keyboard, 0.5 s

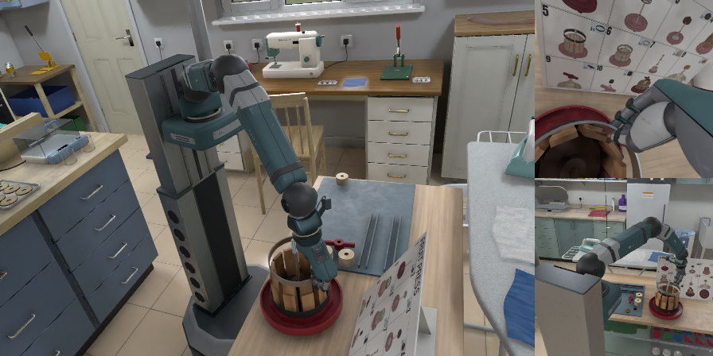R 19 742 705, -22 91 36, 45 42 -78, 0, tips 15 40 124, 24 51 125, 7 53 125. Base. Camera 1699, -7 53 85, 99 14 0

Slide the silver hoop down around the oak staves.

> a1 f16 w3
